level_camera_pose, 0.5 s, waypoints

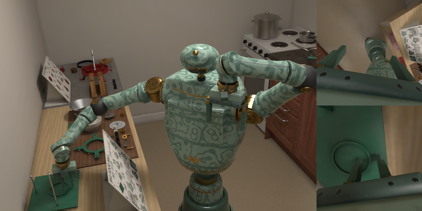R -526 1127 1337, 0 100 0, 98 0 18, 34. L 195 623 1021, -4 100 -6, -86 0 51, 110. Base. Camera 1168, -3 47 88, 100 6 0
R369782584500600500598500518034 L549656505496600494414500551110 B500500500

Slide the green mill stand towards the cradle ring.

R368786584500600500598500518034 L549656505497600495414500551110
